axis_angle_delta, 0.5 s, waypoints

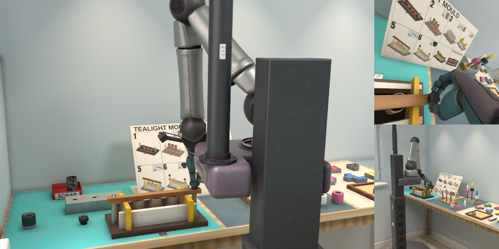R 333 142 127, 0 -1 -100, 94 -34 0, 23, tips 15 27 124, 25 65 125, 6 66 126, -10 43 56, -22 42 51. Base. Camera -937 355 565, 97 -14 -19, -14 -99 1

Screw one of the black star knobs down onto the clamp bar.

position: -0.1 0.1 0.1; rotation: 0.01 -0.01 -1.00 47.4; gripper: 0.8; thumb: 0.5 2.8 -1.0; index: -0.3 -1.4 -0.5; middle: 0.0 -1.4 -0.6; ring: 0.0 0.0 0.0; little: 0.1 -0.1 0.1
base: 0.0 0.0 0.0
